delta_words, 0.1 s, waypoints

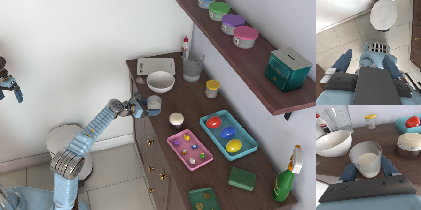R -10 973 1019, 80 38 47, 51 0 -86, 68. L -722 966 1067, 0 100 0, 98 0 -20, 94. Camera 1804, 1 69 73, 100 -1 0

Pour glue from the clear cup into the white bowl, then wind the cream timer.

R up 1 tipaway 0 close 7 L right 0 tipaway 0
